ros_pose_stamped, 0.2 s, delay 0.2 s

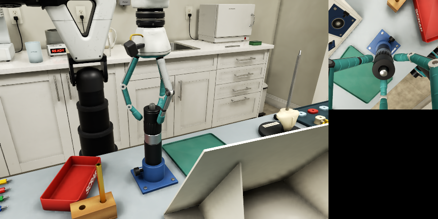R 434 89 188, 0 0 -100, -98 -20 0, 48, tips 0 -30 199, 27 15 199, -26 16 199. Base. Camera 927 -98 432, -84 37 -40, 40 91 0
pose: {position: {x: 0.4344, y: 0.0890, z: 0.1885}, orientation: {x: -0.775, y: 0.632, z: 0.001, w: 0.002}}
gripper: {position: 0.0478}
thumb: {thumb_x: 0.0000, thumb_y: -0.0296, thumb_z: 0.1986}
index: {index_x: 0.0271, index_y: 0.0146, index_z: 0.1993}
middle: {middle_x: -0.0259, middle_y: 0.0161, middle_z: 0.1993}
base: {forward: 0.0000, left: 0.0000, turn_left: 0.000}

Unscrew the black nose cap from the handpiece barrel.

pose: {position: {x: 0.4341, y: 0.0893, z: 0.1888}, orientation: {x: -0.381, y: 0.925, z: 0.001, w: 0.002}}
gripper: {position: 0.0493}
thumb: {thumb_x: 0.0000, thumb_y: -0.0305, thumb_z: 0.1989}
index: {index_x: 0.0272, index_y: 0.0148, index_z: 0.1993}
middle: {middle_x: -0.0268, middle_y: 0.0160, middle_z: 0.1993}
